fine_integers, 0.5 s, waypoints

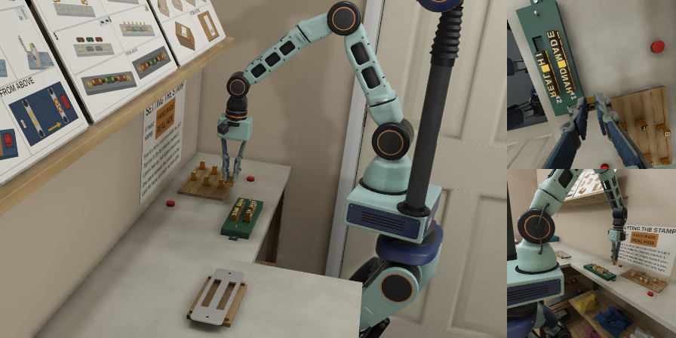R 478 94 929, 0 -1 -100, 97 24 0, 15. Base. Camera -293 1864 1665, 34 -87 -35, -91 -40 10
47761,9436,92906,19355,24670,-56,1498,0,0,0

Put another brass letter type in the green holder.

38177,18522,91601,19161,24861,-46,1128,26,-1,0
